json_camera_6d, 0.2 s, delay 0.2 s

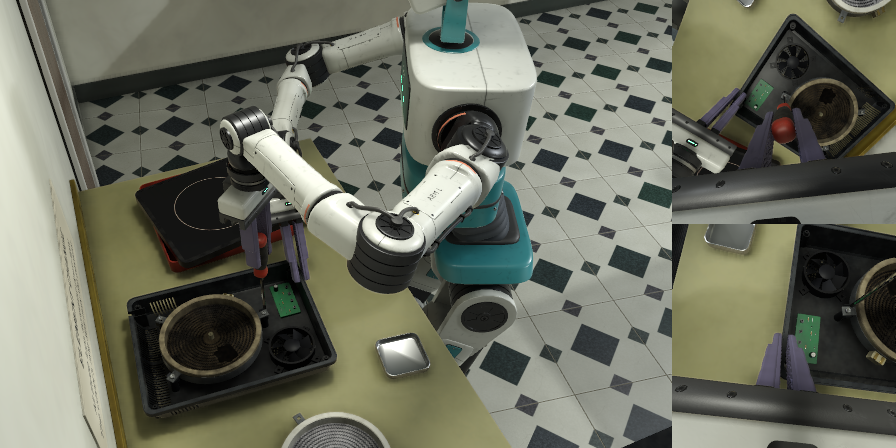R -72 101 1340, 16 96 24, -94 22 -25, 8. L -134 52 1164, 0 73 68, -43 61 -67, 27. Base. Camera 1035, 0 -74 -68
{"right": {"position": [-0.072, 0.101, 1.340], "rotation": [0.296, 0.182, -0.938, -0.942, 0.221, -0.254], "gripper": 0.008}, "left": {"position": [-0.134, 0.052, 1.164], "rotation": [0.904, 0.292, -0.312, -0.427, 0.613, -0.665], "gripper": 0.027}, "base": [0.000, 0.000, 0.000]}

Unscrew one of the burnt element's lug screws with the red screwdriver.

{"right": {"position": [-0.065, 0.099, 1.342], "rotation": [0.304, 0.186, -0.934, -0.937, 0.237, -0.257], "gripper": 0.005}, "left": {"position": [-0.130, 0.050, 1.165], "rotation": [0.904, 0.291, -0.313, -0.428, 0.613, -0.664], "gripper": 0.000}, "base": [0.000, 0.000, 0.000]}
